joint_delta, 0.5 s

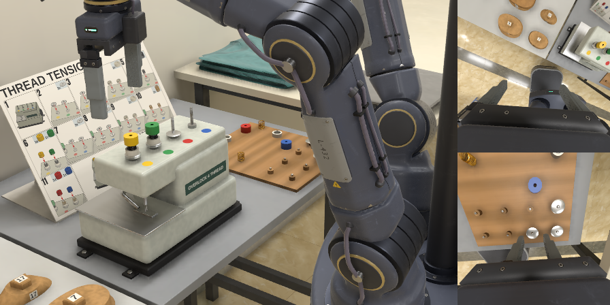R joints 7 17 -52 116 3 37 -38, 259 -480 56, 0 0 -100, -33 -94 0, 40. L joints -16 14 4 62 -21 110 14, 424 222 430, 0 0 -100, 0 -100 0, 110. Torso joints 400. Base. Camera -12 1118 808, 27 -86 -43, -96 -28 -3

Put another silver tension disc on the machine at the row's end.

R499503502503502494503500
